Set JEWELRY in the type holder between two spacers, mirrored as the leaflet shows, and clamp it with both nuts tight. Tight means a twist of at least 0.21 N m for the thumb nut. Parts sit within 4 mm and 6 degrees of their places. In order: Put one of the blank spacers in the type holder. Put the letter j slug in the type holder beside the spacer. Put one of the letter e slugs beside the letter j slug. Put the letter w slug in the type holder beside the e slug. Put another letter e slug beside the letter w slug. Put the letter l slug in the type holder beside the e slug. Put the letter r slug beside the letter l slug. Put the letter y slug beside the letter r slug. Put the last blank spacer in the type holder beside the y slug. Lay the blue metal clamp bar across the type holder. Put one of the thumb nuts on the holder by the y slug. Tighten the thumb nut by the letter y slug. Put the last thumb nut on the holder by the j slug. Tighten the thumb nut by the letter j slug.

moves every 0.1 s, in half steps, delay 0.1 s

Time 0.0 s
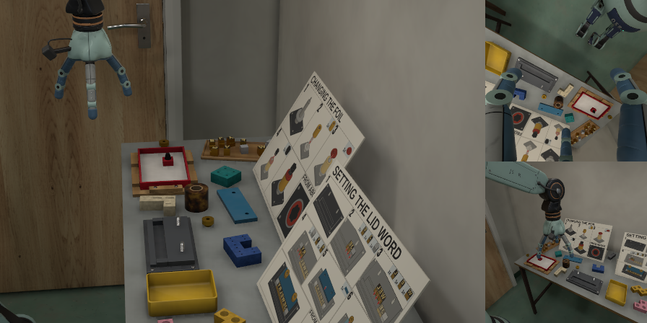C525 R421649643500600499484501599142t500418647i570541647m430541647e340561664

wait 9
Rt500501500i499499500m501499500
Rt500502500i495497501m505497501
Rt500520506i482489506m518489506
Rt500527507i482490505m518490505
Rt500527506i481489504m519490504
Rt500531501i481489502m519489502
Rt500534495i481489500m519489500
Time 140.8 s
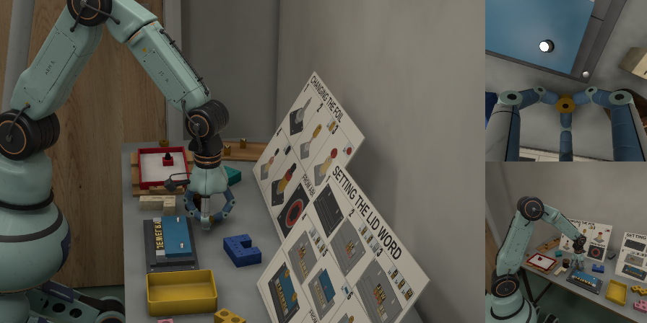C525 R480725648500600500507500600023t500479632i517510632m484509632e420606678

R500498500i493495495
hold
Ri492495495
R500488500m508496495
R500466500t500506497
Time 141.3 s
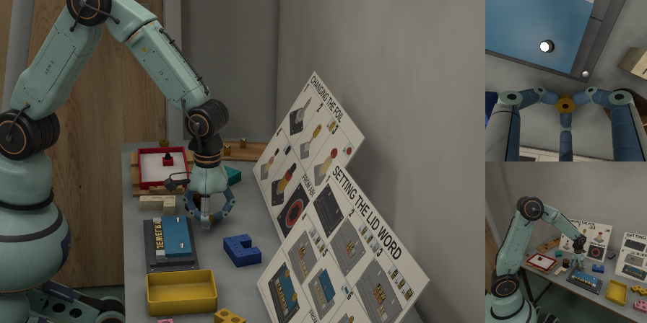C525 R480724648500600500507500600023t500480632i517509632m484509632e420606678

R498438498500498500500
R496410497500494500500
R483410489495478503500
R463436476491452507500t500507496i491494494m509495494
R454466470491440507500
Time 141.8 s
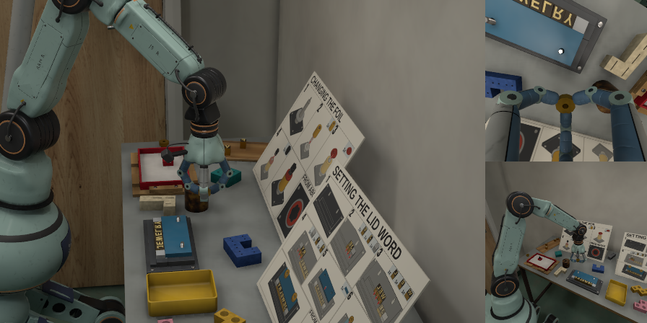C525 R474704645498600495481504598022t500480632i517509632m484509631e408600682

R456488473491444509500
R463502476493452509500
R469510479495460507500
R474516484495468505500
R482524489495478505500
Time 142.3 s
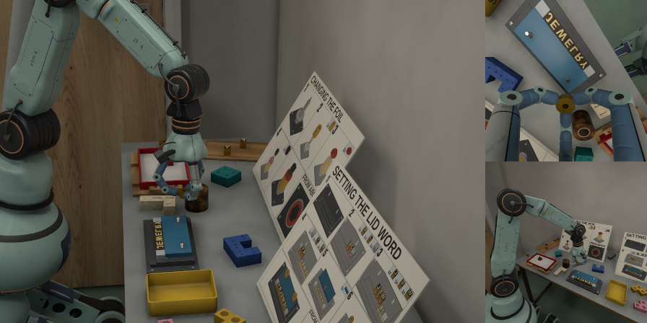C525 R465705639495599489446507584022t500480632i517509632m484509631e404598684

R491526494497488504500
R496524497
R498518500498498500500
R500514500
R500510500500500500500
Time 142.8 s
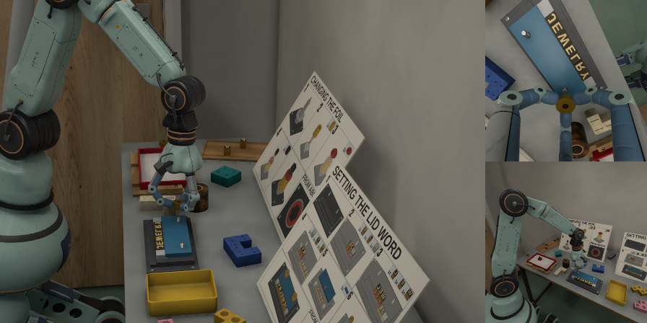C525 R464711638495599487441507580022t500480632i517509632m484509631e406599683

R500506500
R500502500
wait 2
R500502500
R500506498m509496495
R501510496
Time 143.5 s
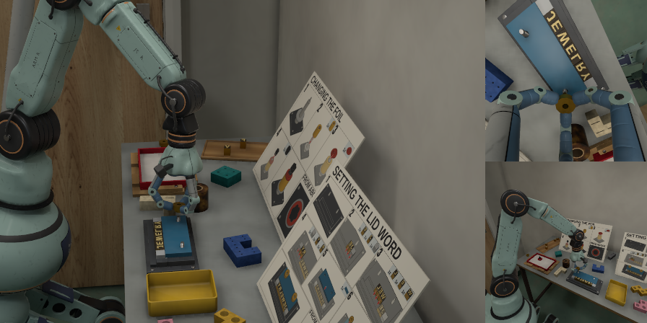C525 R464712638494599487441507580022t500480632i517509632m484509631e407599682

R501510496
R500510498
R498508498
R498504498
R499502496
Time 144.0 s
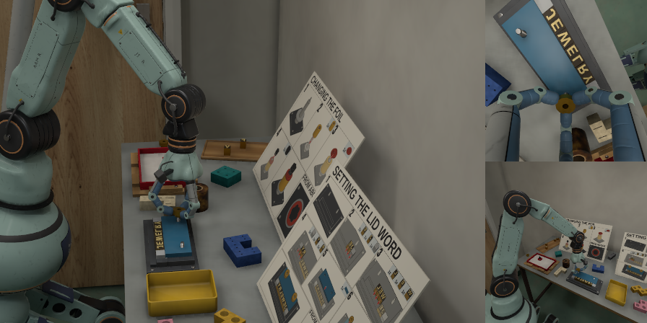C525 R464715637494599487441507581022t500480632i517509632m484509631e408600681

R499502496
R499502496502500498500
R498502498511500496500
R498504498517500493500
R500506498517500493500
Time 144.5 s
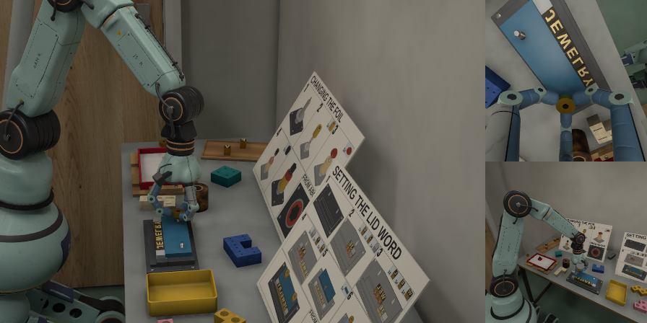C525 R463715637497600493441504581022t500480632i517509632m484509631e409600680

R500506500511500494500
R500504500505500497500
hold
hold
R500502500502546500500i491493494m509495495
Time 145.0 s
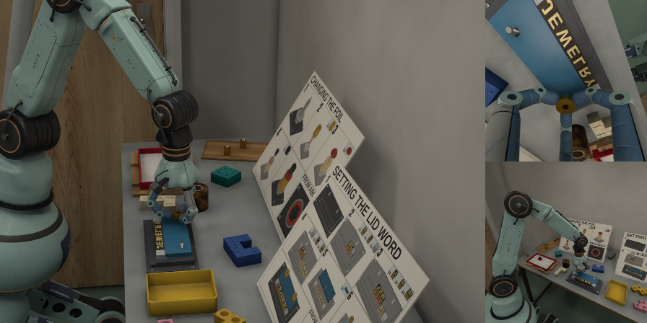C525 R464716637500600500441500581022t500480631i516509631m484509631e409600679

R502502500502592500500
R502502502500612502500
R502502502500614502500i490494494m509494495
R502502500500616500500
R502502500500616500500
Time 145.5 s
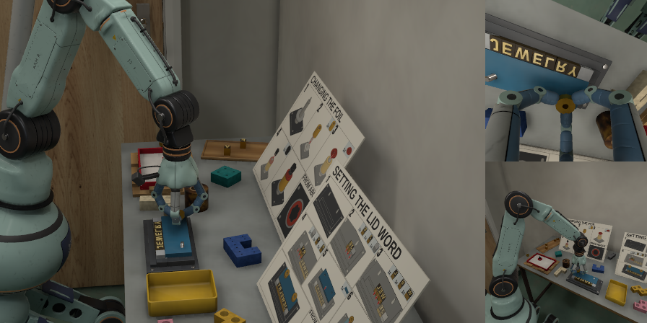C525 R464716637500600500526500597022t500480632i517508631m485509631e409601679

R502502500502616500500
R502502500502618500500
R502502500500616500500
R502502500500616502500
R502502500502616500500
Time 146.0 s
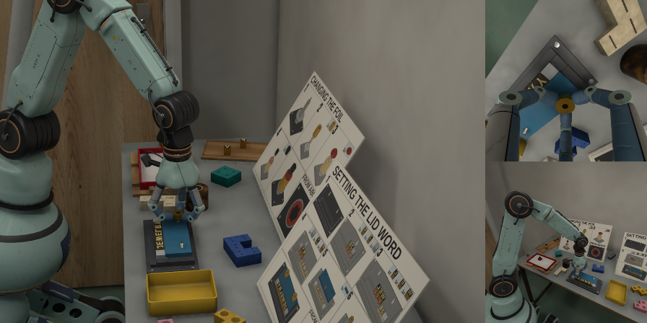C525 R464716637500600500600500509022t500479632i517508631m484509631e409601678

R502502500502616500500
R502500500500616500500
R502500500500616500500
R500502500500616500500
R500502500500614502500
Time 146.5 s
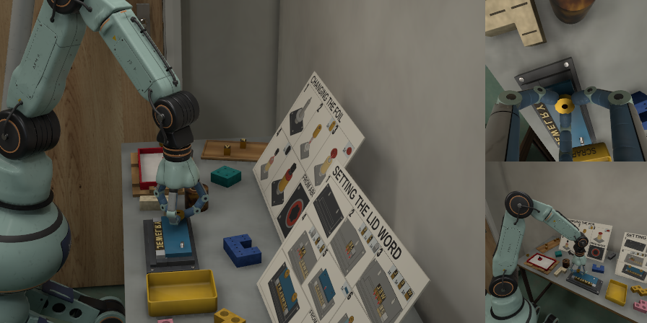C525 R464716636500600500561500421022t500479632i516508631m484508632e409601678

R500500500500616502500
R500500500500618500500
R500500500500618500500
R500500500500616500500
R500500500500614500500
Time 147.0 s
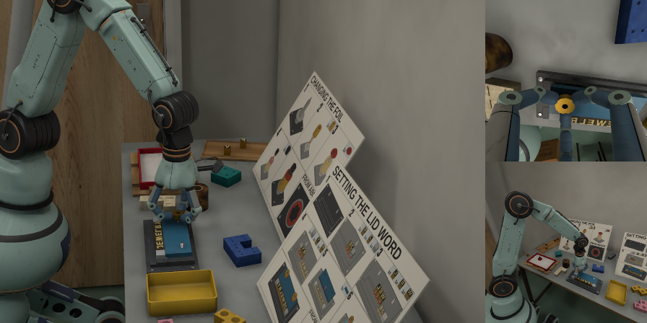C525 R463716636500600500456500410022t500479632i516508631m484509632e409601678

R500500500500616500500
R500500500500618500500
R502500502500616500500
R502500502500616500500
R500500500500608502500
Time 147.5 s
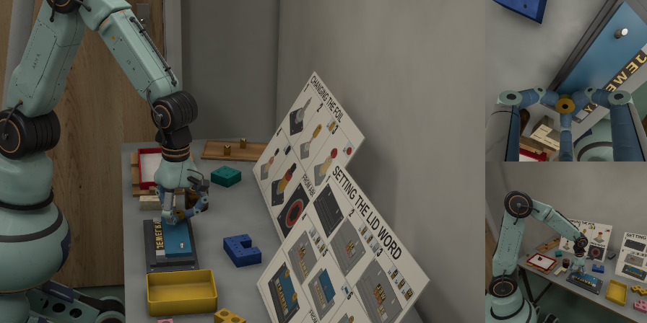C525 R463716637500600500400500510022t500480632i517508632m484509632e409600679

R500500500500568502500m509494494
R500500500500524500500
hold
hold
R500500500500496500500t500504498i495497498m505497497
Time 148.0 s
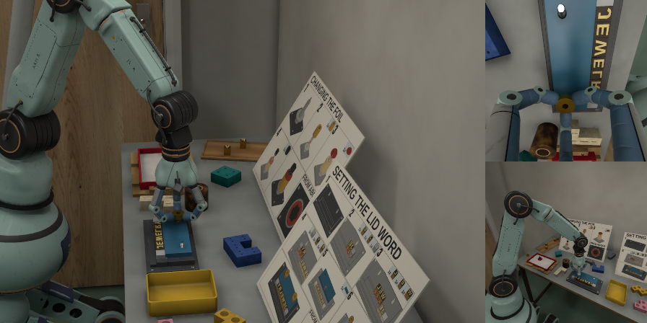C525 R463716637500600500408500539022t500480632i516508632m484509632e409600679

R500500500500486500500t500500499i499500500m501500500
R500500500500454500500t500498500i502501500m498501500
R500500500500418500500t500497500i503501500m497502500
R500500500500396500500
R502500500500388500500m499501500
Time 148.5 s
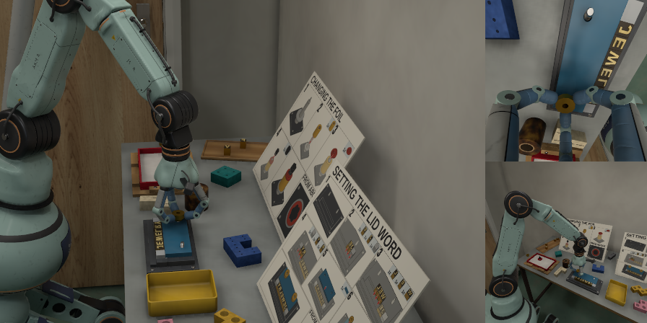C525 R463716637500600500400500495028t500477632i519510632m481510632e409601679

R502500500500386500500
R500502500500384498500i501501500m499501500
R500502500500384498500
R500500500500384500500
R500498500500386500500
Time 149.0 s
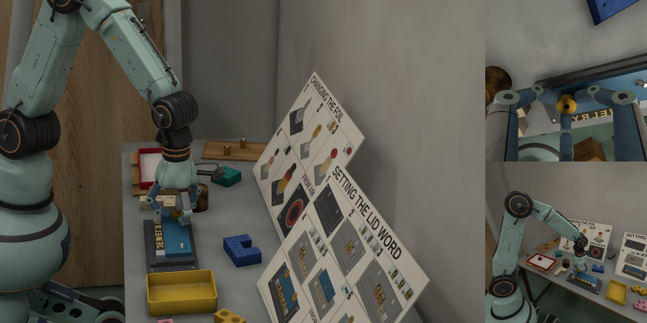C525 R464716637500600500459500409031t500476632i520511632m480511632e409601679

R500500500500384500500i500501500
R500500500500382500500
R500500500500384498500
R500500500500384498500m499501500
R500500498500384500500
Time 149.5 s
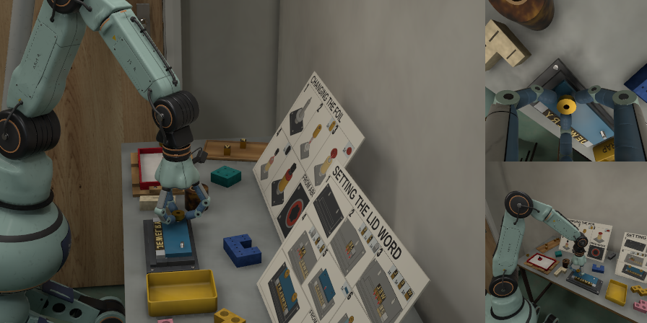C525 R464716637500600500564500423031t500476632i520512632m480511632e409601679

R500500498500384500500
R500500500500386500500
R500500500498384500500
R500500500498384500500
R500500500500386500500
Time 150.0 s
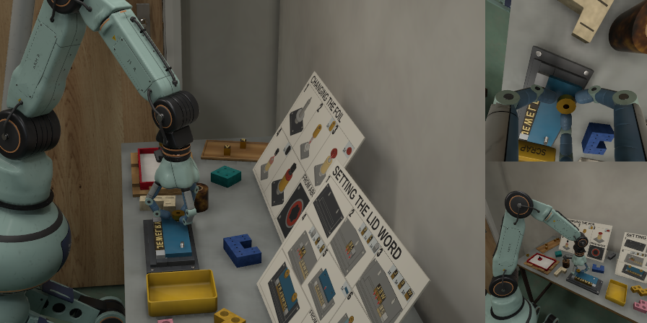C525 R464716637500600500597500523032t500476632i520512632m479512632e409601679

R502500500500386500500
R502500500500384500500
R500500500500384500500
R500500500500382498500
R500500500500384498500
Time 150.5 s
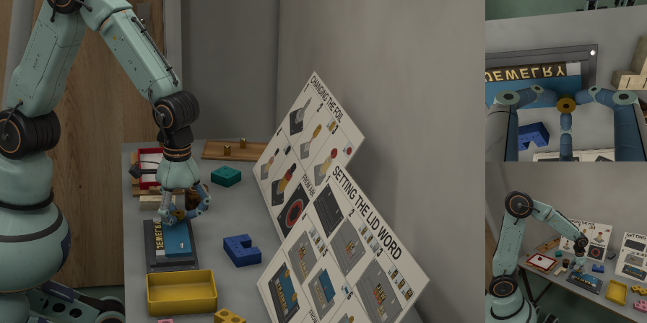C525 R464716637500600500523500597032t500476632i520512632m479512632e409601678

R500500500500384500500
R500500500498392500500
R500500500498434500500
R500500502500478500500
hold
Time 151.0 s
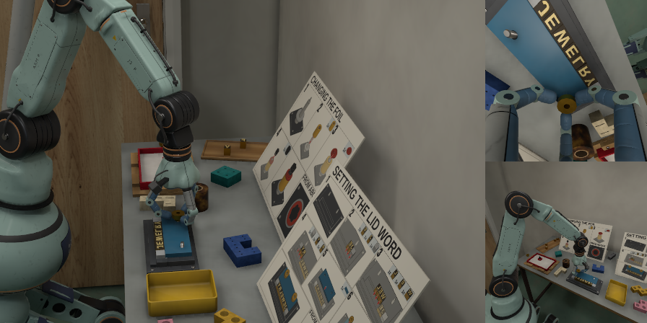C525 R464716637500600500442500582032t500476632i520512632m479512632e409601679

hold
R500500500500504500500t500505500i496497500m504498500
R500500500500512500500
R500500500500546500500i496497500
R500500500500584500500t500498501i501501500m504498501
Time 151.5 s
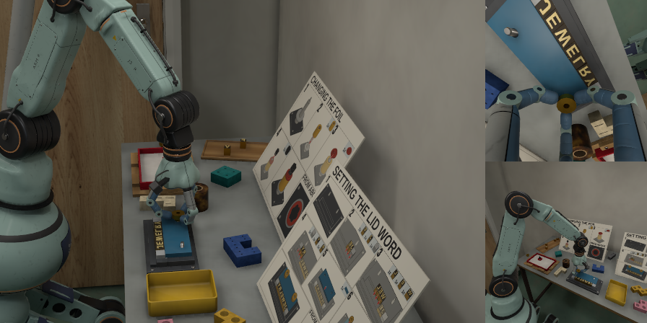C525 R464716637500600500456500590026t500479632i519510633m482510632e409601679

R500502500500604500500t500498500m504498500
R500502500500612500500t500499500i498500499m500499500
R500500498502614500500t500504498i493496497m504497497
R500500498502616500500t500508497i489494494m508494494
R500500500500616502500t500509495i487493492m511493492
